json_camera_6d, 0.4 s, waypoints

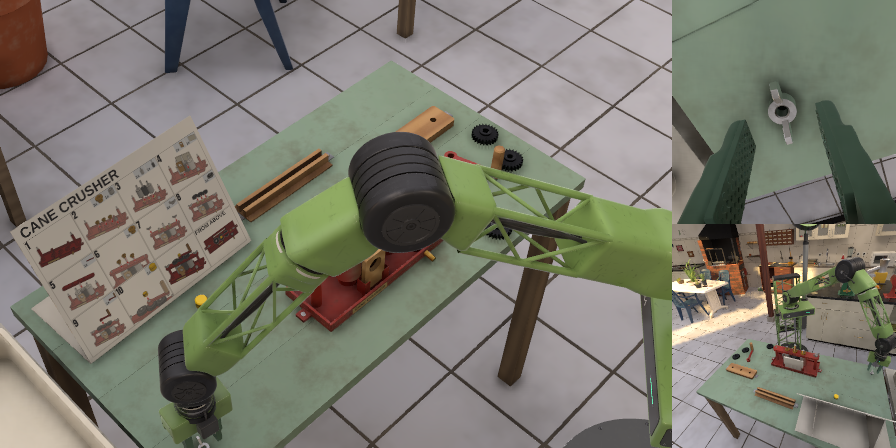R -231 384 1631, 0 67 74, 80 -45 40, 43. Base. Camera 1499, 1 -67 -74
{"arm": {"position": [-0.231, 0.384, 1.631], "rotation": [-0.599, -0.593, 0.538, 0.801, -0.445, 0.401], "gripper": 0.043}, "base": [0.000, 0.000, 0.000]}

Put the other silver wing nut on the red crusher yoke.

{"arm": {"position": [-0.231, 0.400, 1.650], "rotation": [-0.592, -0.600, 0.538, 0.806, -0.436, 0.401], "gripper": 0.043}, "base": [0.000, 0.000, 0.000]}
